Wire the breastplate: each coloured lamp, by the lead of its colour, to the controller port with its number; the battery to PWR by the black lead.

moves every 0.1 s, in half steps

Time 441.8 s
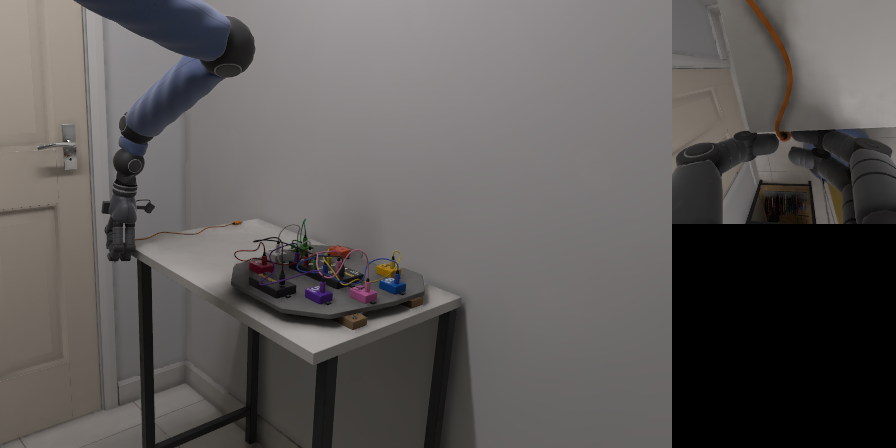C515 R359636629482598500555510417009t500484659i515516660m485515660e443496565

Rm500495500
Rt500499500i500500501m500495500
Rm500495500
Rm500495500
Rt500505497i500495497m500497498
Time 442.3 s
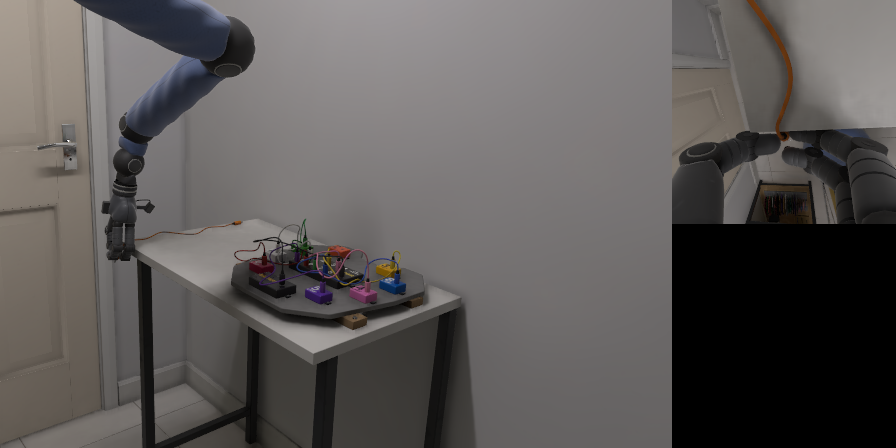C515 R359636629482598500555510417004t500485659i515515661m485508660e443496565

Rt500512494i500490495m500494496
Rt500516491i500486493m500491494
hold
Rt500511493i500486493
Rt500509495m500497499
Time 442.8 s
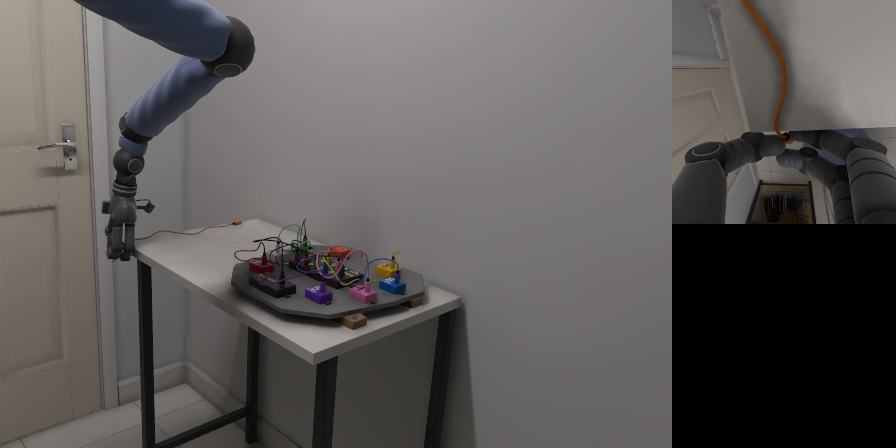C515 R359636629482598500555510417000t500490656i515514660m485502656e443496565

Rt500510495i500485493
Rm500496498
Rt500511494i500484492
Rm500495497
Ri500483491
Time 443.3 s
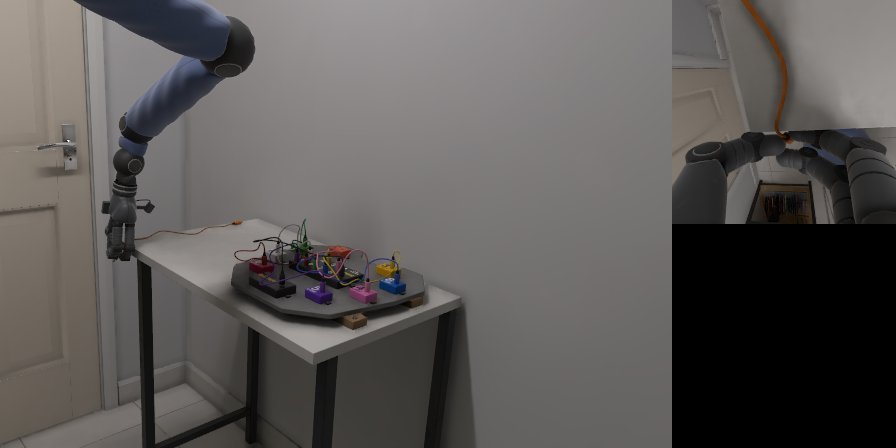C515 R359636629482598500555510417000t500490657i515514661m485502656e443496565

Rt500512493
Rm500495497
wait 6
Ri500482490
hold
hold
hold
hold
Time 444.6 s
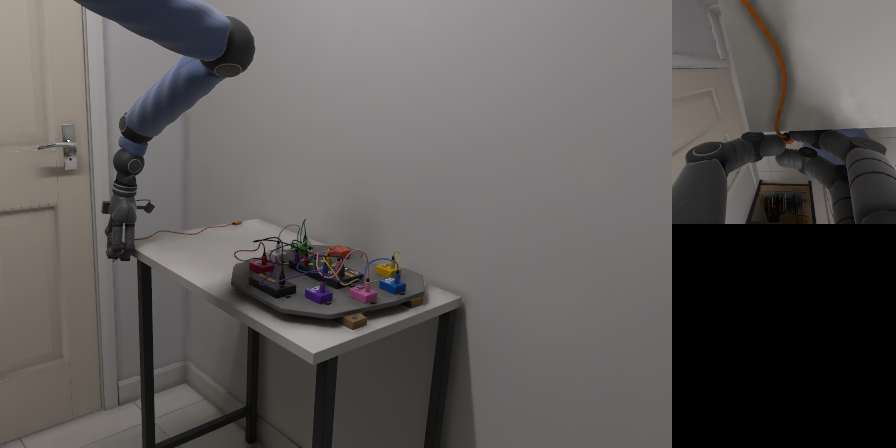C515 R359636629482598500555510417000t500491657i515514661m485501656e443496565

hold
hold
hold
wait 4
Rt500511494i500482489
hold
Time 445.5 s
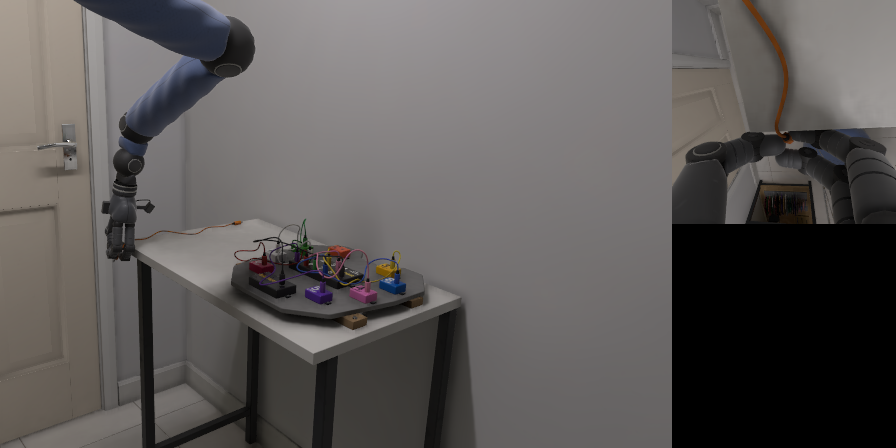C515 R359636629482598500555510417000t500490657i515514661m485501656e443496565

hold
R496476499
R495450497
R493412498
R492386494e525432502
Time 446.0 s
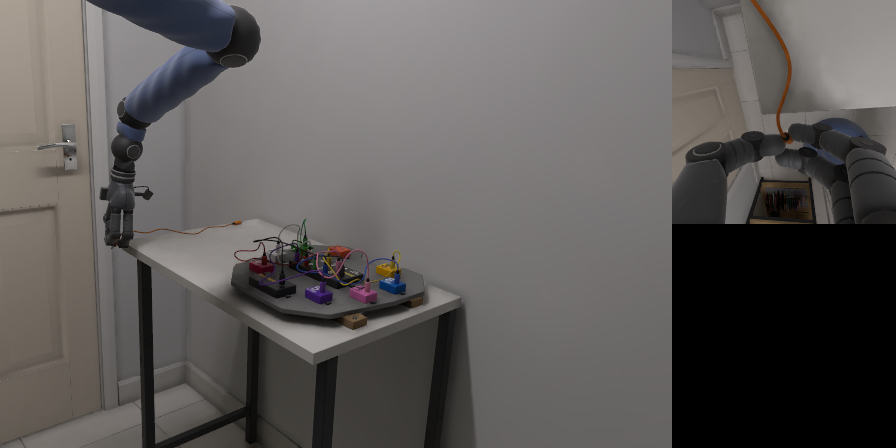C515 R359624629482598501555511417000t500490657i515514661m485501656e446491564

R493366496e526418504
R493362496498502501500e527418499
R493360498496510501500e522424498
R495360497494520502500e523426494
R492362492490532503500
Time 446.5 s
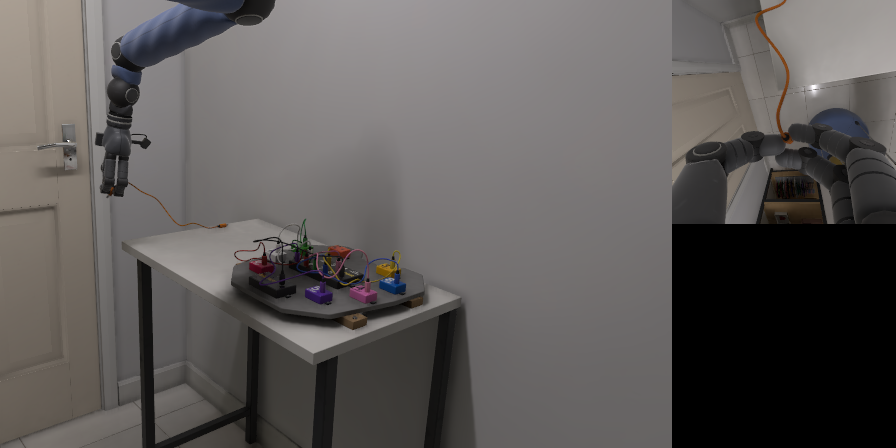C515 R358589628481598501546510412000t500490657i515514660m485501656e453470563

R485366483488538503500
R483366474486544504500
R479370468486546504500
R478374462486548504500
R475378459485550504500
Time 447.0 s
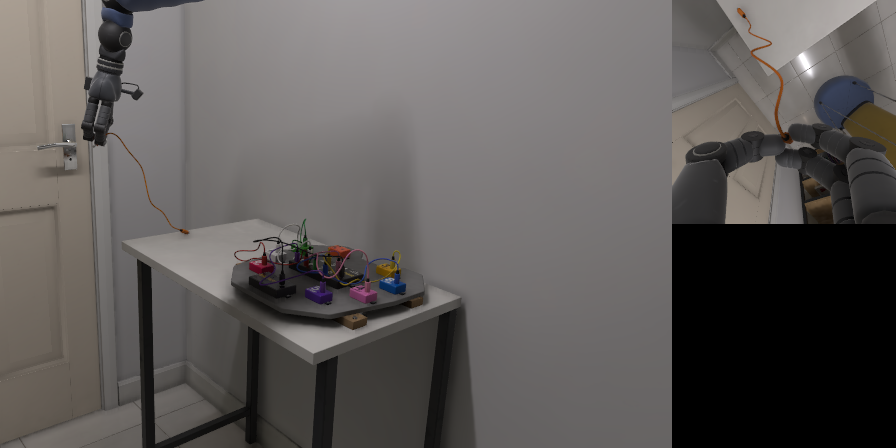C515 R354556620478598500508501400000t500490657i515514660m485501656e459456560

R476380455485554504500e514446484
R477384450483554505500e515446479
R487390441482554503500
R500406428480556503500e533464460
R524426417480558503500e553436434
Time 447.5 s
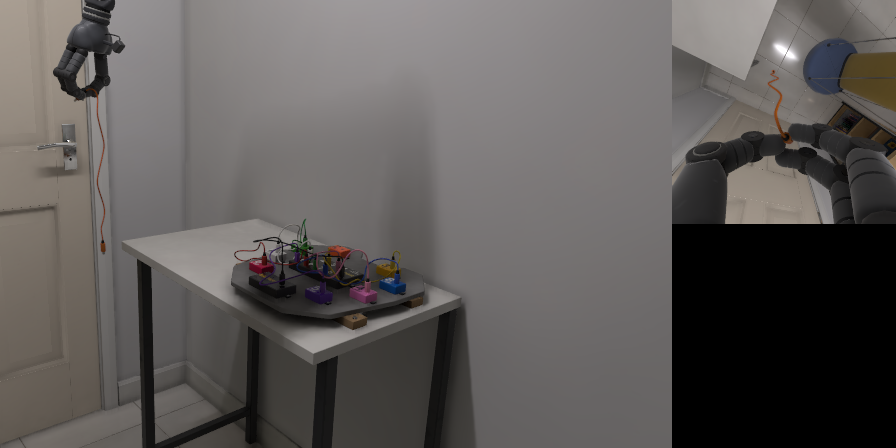C515 R352528605475597498460488409000t500490657i515514660m485501656e464443553

R548464407480558503500e565416409
R565500409478560504500e570428395
R575526414478560504500e571478392
R579550421478560504500e572532394
R578558428478560502500e568554397
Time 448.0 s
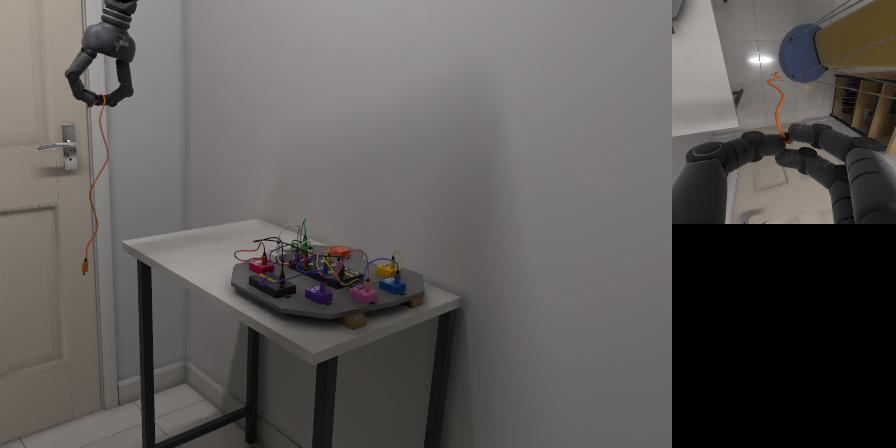C515 R368532585471596496423475441000t500490658i515514660m485501656e481433528

R579560430476558502500e561554395
R579560430478558502500e555552388
R576558428477558500500e549550388
R576558428477558500500e544548383
R578560428477558500500e538542378
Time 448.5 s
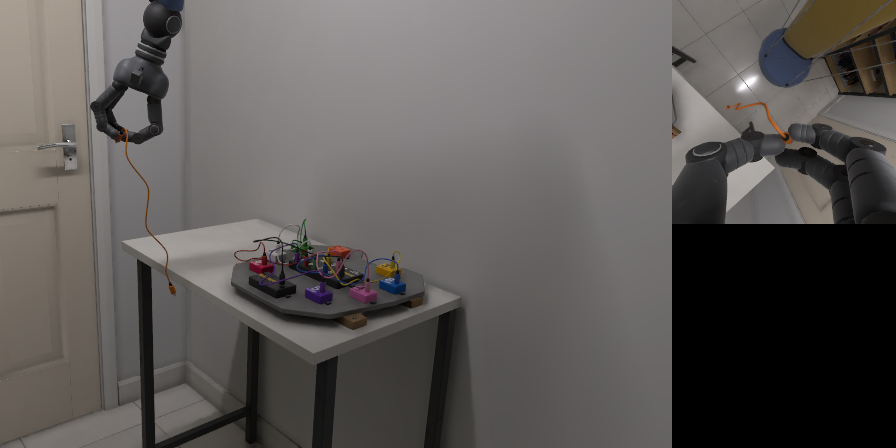C515 R391549565466594493406466500000t500490658i515514660m485501656e495446500

R581560429477558498500
R582558433475558498500
R585558438475556498500
R594556448475556498500
R600554463477554498500e507518409
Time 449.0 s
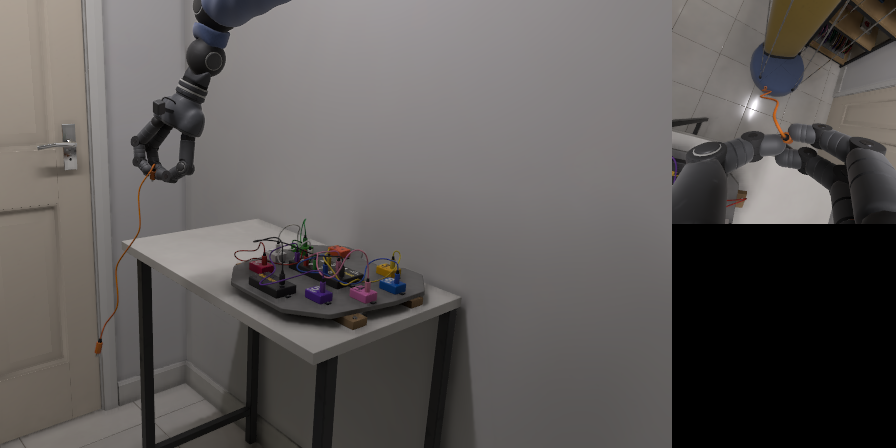C515 R415565549462592491420472553000t500490658i515514660m485501656e501455471

R608550486476554496500e502510435
R613544505474554496500e501512465
R612536526474552496500e500512494
R611528543476550496500e500508516
R608522556476548496500e498504538
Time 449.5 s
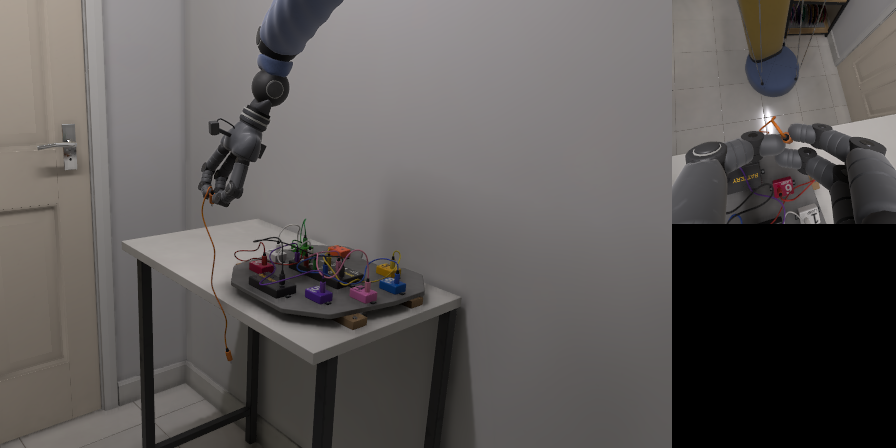C515 R444576554458590489454490588000t500490658i515514660m485501656e501458463

R605518561478548495500e498504548
R604518566478546493500e493506560
R606518565478544493500e492510572
R606522563478540495500e486506582
R607526561480538495500e486496595
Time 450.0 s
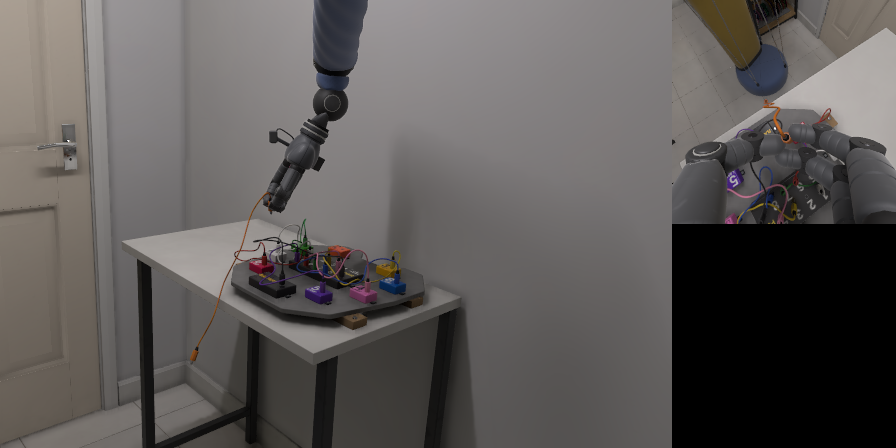C515 R470581569456589487489509599000t500490658i515514660m485501656e500459479

R603538556482534494500e480504598
R595554547486530495500e477524595
R573568533493518496500
R549572520
R525566510
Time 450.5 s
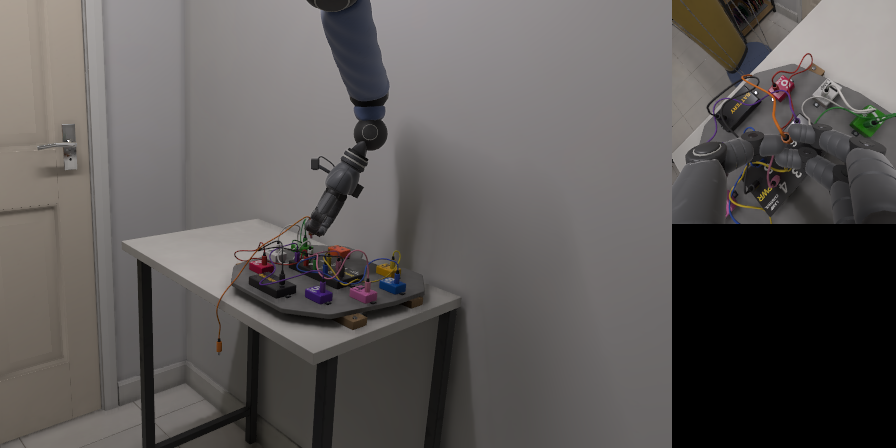C515 R493599579454588487511520597000t500490658i515514660m485501656e495465500

R510540508
R501518504
hold
hold
R496496499499500498500
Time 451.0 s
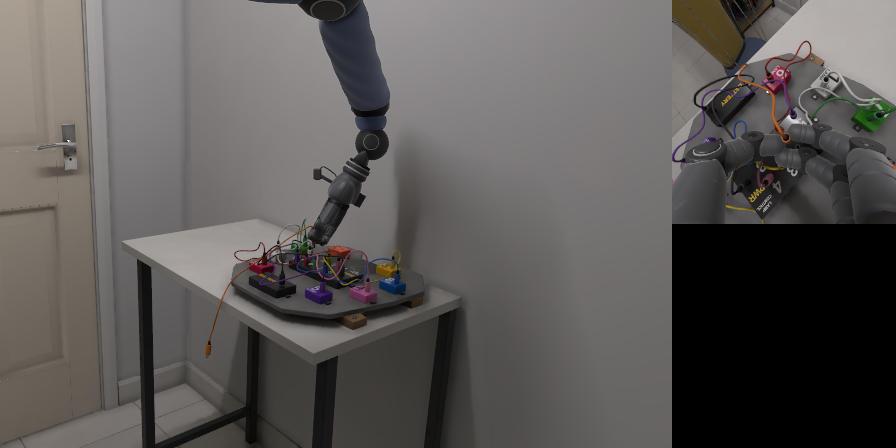C515 R494603580455588487510519598000t500490658i515514660m485501656e493468503

hold
hold
hold
hold
hold
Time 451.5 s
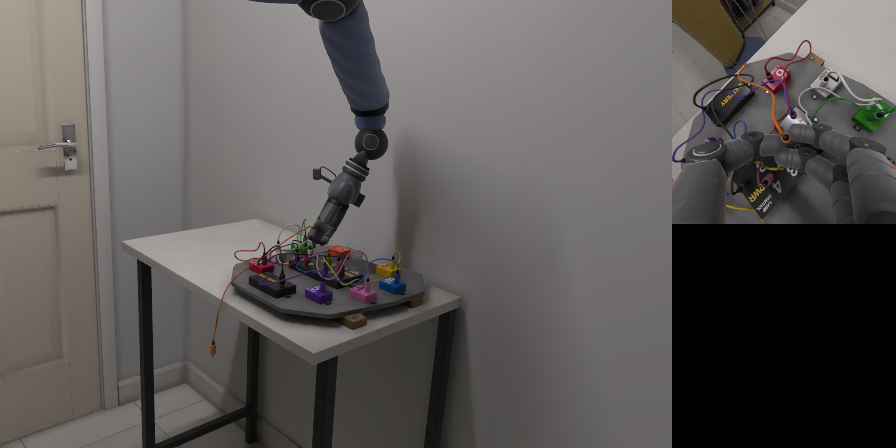C515 R494603580455589487510520598000t500490658i515514660m485501656e493468503

hold
hold
hold
hold
hold
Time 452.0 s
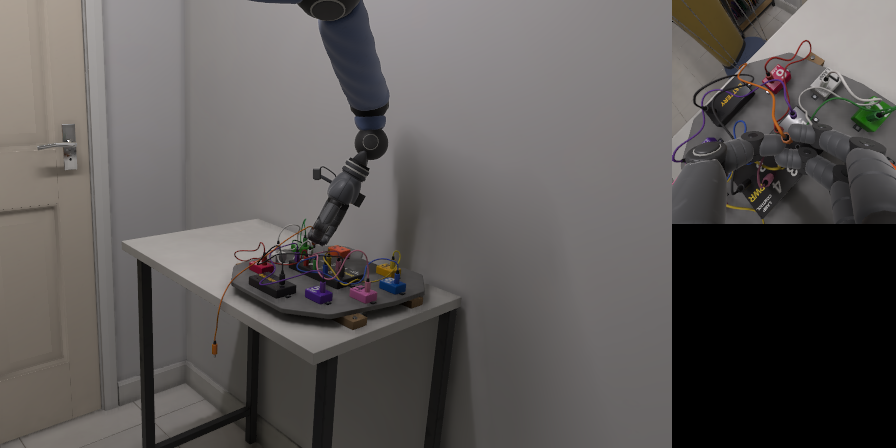C515 R494603580455589487510520598000t500490658i515514660m485501656e493468503

hold
hold
hold
hold
R503504503502500499500
R510514506
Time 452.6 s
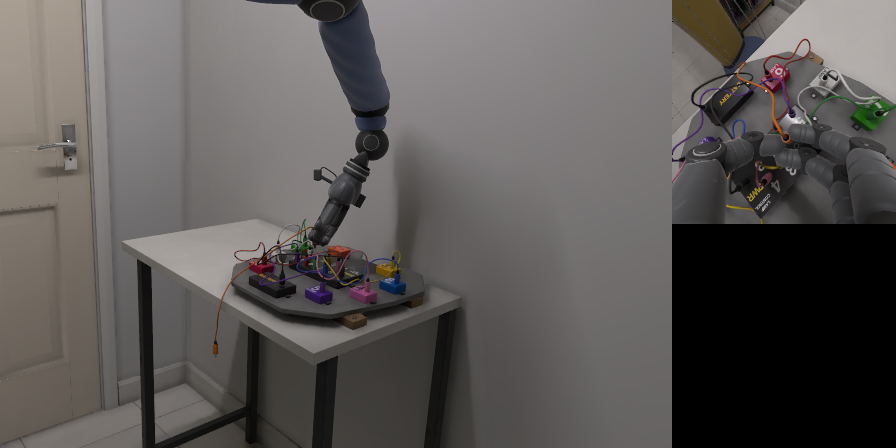C515 R495604581455589488510519598000t500490658i515514660m485501656e493469503

R512524507504502499500
R508530506
R505528503
R499522502t500514491i500484493
R498514499
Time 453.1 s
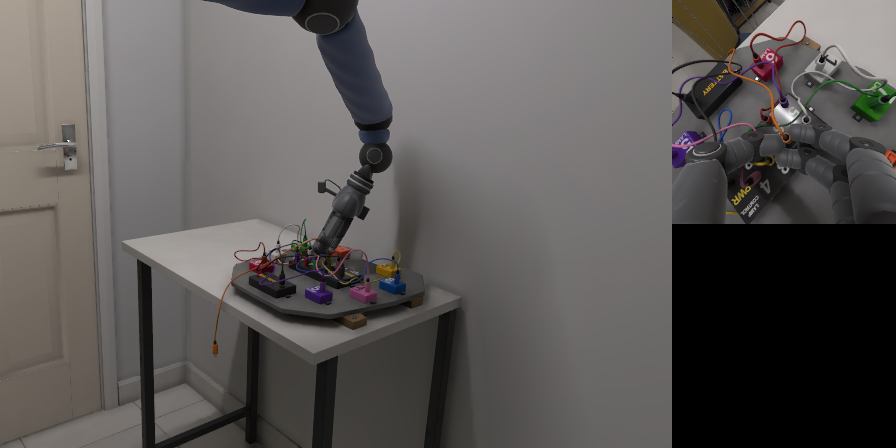C515 R497611582455589489511518598000t500490658i515514661m485501656e491474506

R495510497
R497506497
R498508499
R498508499
R498508499
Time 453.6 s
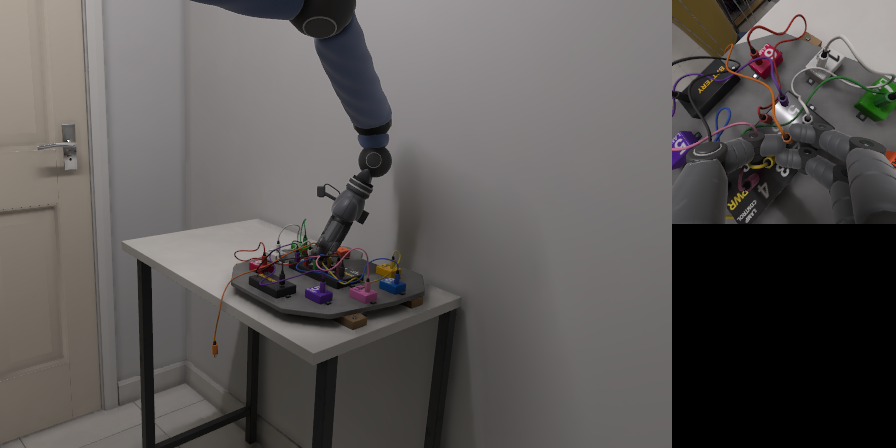C515 R497613582456589489511517598000t500491658i515514661m485501656e491475507

R498506499
hold
hold
R498506499t500516489i500481490m500493495
R498510499t500521484i500476486m500488492
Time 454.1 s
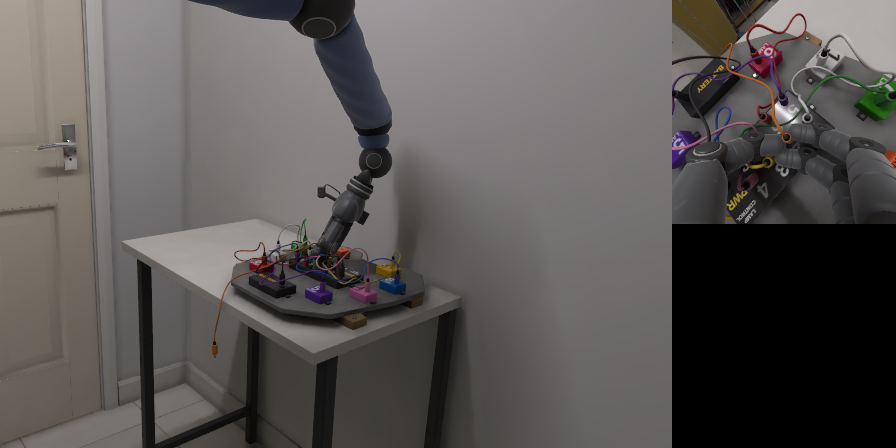C515 R497614582455589489511517598000t500491657i515514660m485501656e491476508

R498512499t500522483i500475486
R498514501m500488492
R498516499
R498516499
R498518499
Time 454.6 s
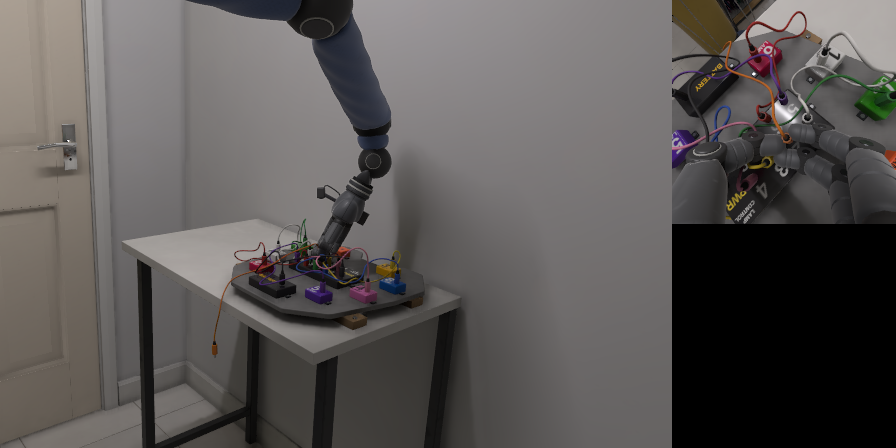C515 R497614582456589490511517598000t500490657i515514660m485499656e490476508

hold
hold
R499518498502500491500e501500498
R499520498504500484500e508494477
R499522496504502484500
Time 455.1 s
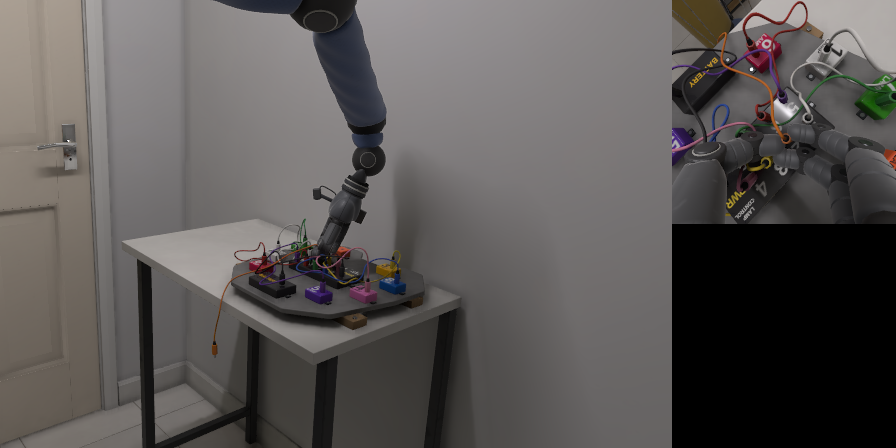C515 R497615582463593492511513598000t500490657i515513660m485498656e492474504

R499522498503502487500
R500524500503502487500
R500526500503502489500
R500524500502502493500
hold
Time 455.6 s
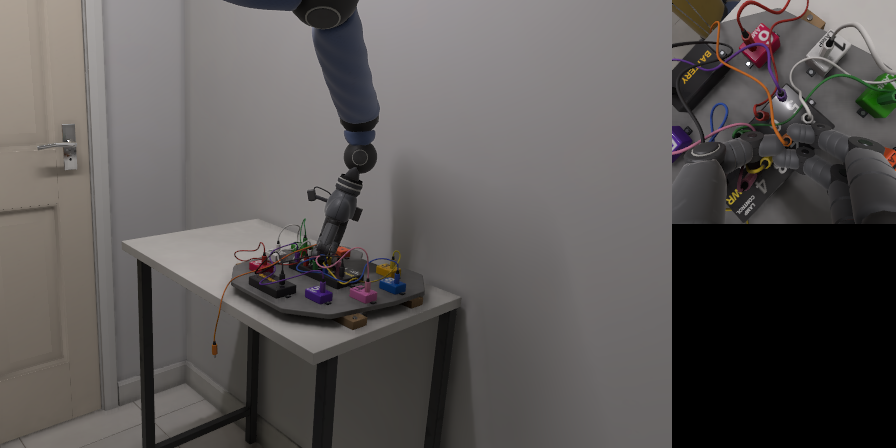C515 R498615582470595493512511599000t500490657i515513659m485498656e493473501

hold
R499528498501502498500
R499530498500500500500
R499534498
R501536498
R501538496
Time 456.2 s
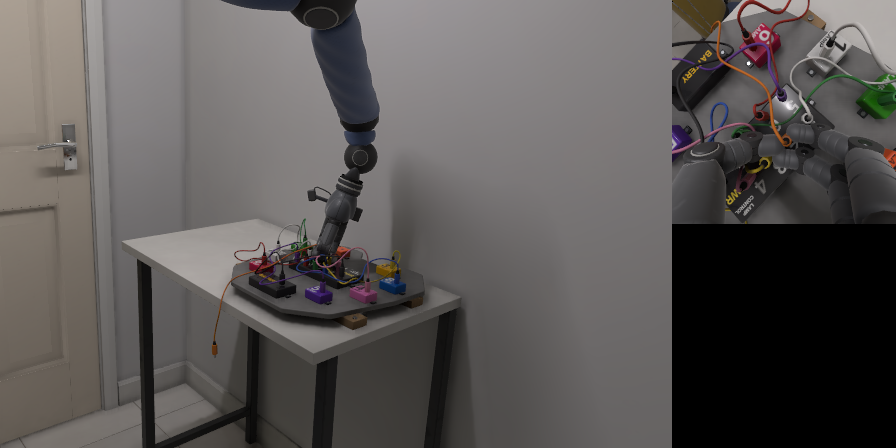C515 R498615582469595492511512599000t500489656i515512659m485498655e493473502

hold
hold
R499522498
R498508499
R498498499
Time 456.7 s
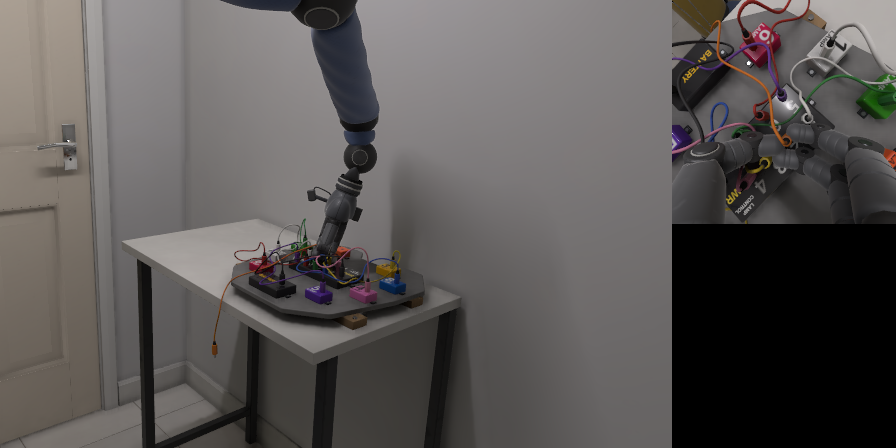C515 R498615582470595492511512599000t500489657i515512659m485498655e493473501

R498492499500500500500
R498490499
R496490501
hold
hold
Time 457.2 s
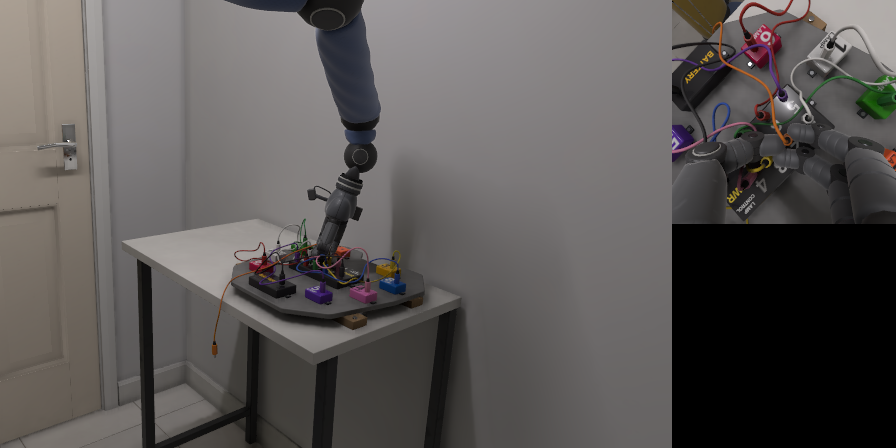C515 R498615582470595492511512599000t500490657i515513661m485498656e494472500

Rt500524482m500489491
hold
hold
Rt500521485i500477487m500491493
Rt500510492i500487492m500502498
Rt500496499i500499498m500514503
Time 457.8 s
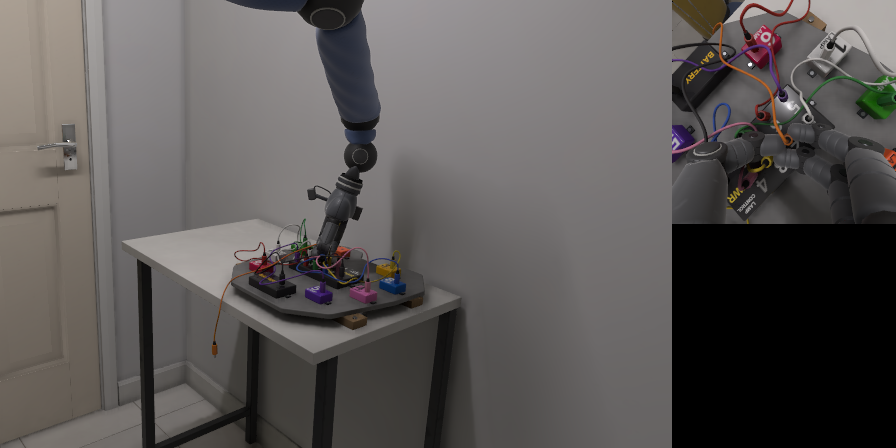C515 R498615582469595492511512599000t500491658i515513661m485499656e494472500

Rt500491501i500504499m500518504
Rt500490501i500504499
Rt500491501i500504499m500509502
Rt500493501i500502500m500505501
Rt500494502m500504501
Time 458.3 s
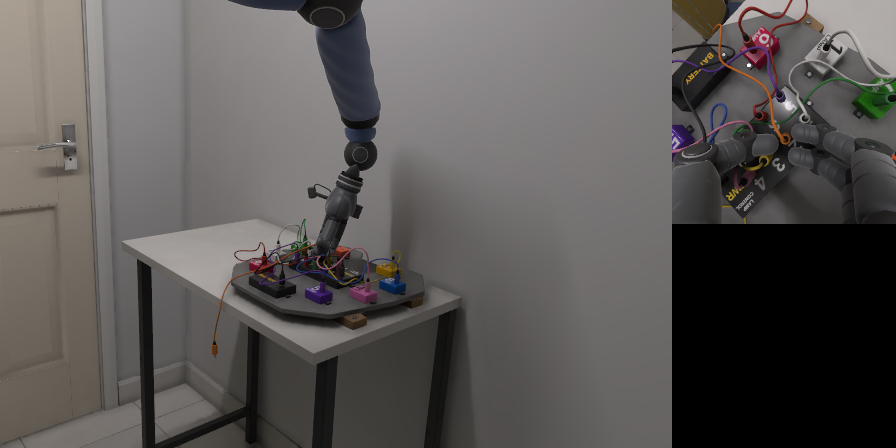C515 R498614583470595492511512599013t500482657i515518660m485517660e494472500

hold
Ri500499500
hold
Rm500501500
hold
R496490493t500496503
R496470493m500499500
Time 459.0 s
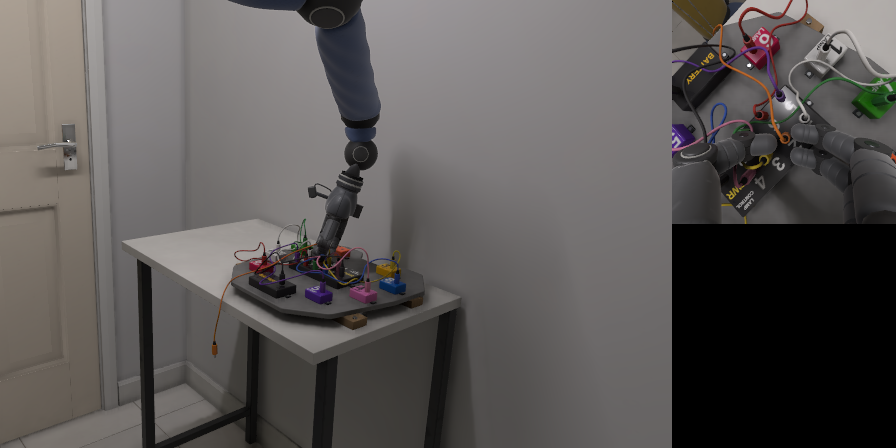C515 R498613583470595491511512599015t500480658i515517660m485519660e494471501

R499438496t500497503
R506402500t500499501e508452483
R509394502506486500500t500503499e509446487
R504410501518458499500t500504498e511448479
R498436494526434497500
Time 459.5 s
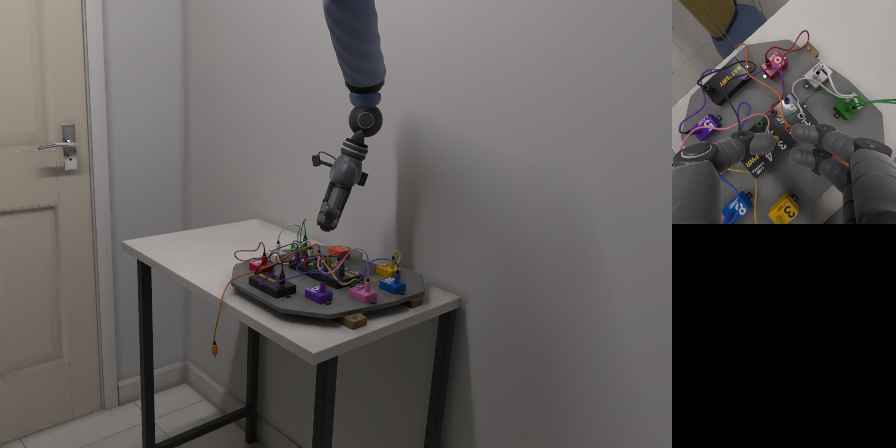C515 R500593583471596494498506600015t500479660i515517660m485518660e497459492

R494452491530422494500
R488466485529418492500
R482476480531418492500e512474449
R479482475529418490500e510474450
R478486473528418489500
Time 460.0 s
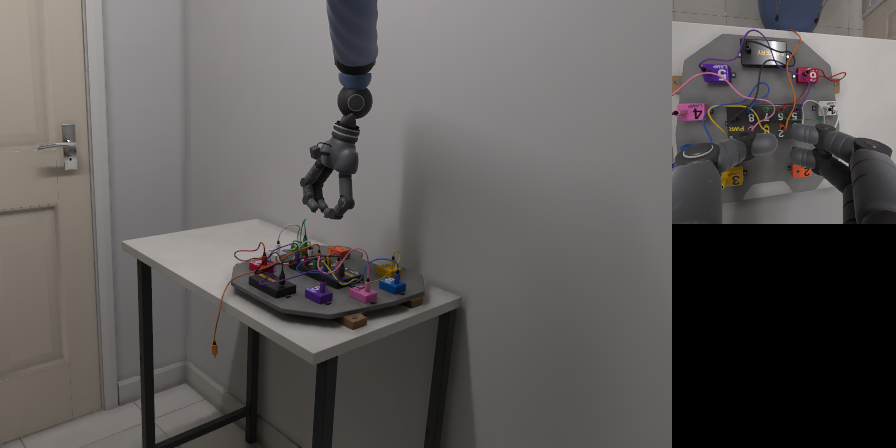C515 R497585579479598502432484572014t500481659i515517660m485518660e500450479

R477488475526416487500
R476490473523416486500
R476492473523418484500
R477492475522418482500e505510441
R478494471520416480500e504512443
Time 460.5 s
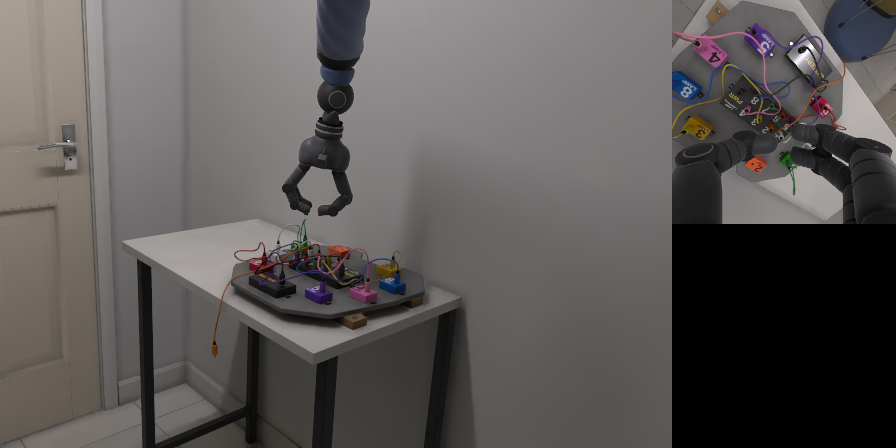C515 R493583573488599511401488502014t500481659i515517660m485518660e501448465

R478494471517416479500e503504448
R476496471517416477500e501510448
R476498471516416475500e499522442
R477496469514416474500e498518445
R479498468511418472500e497506449
